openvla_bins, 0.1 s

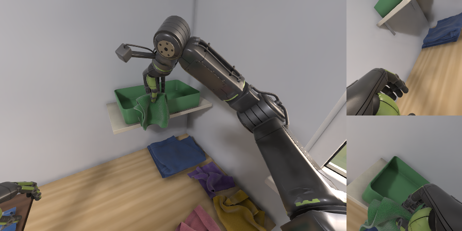R -72 -60 471, -4 80 60, -46 -54 70, 5, tips 17 39 123, 20 60 126, 5 59 126, -12 53 122, -28 54 109. L -444 276 408, 6 73 68, -25 67 -70, 40, tips 15 -19 125, 21 -74 126, 4 -74 125, -13 -74 122, -28 -76 109. Base. Head -18 32. Camera 1463, 0 -85 -53

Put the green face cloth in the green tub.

125 125 133 127 128 127 0 128 128 128 128 128 128 128 128 128 128 128 128 128 128 128 128 128 128 128 128 128 106 128 128 128 128 128 128 128 128 128 128 128 128 128 128 128 128 128 128 128 128
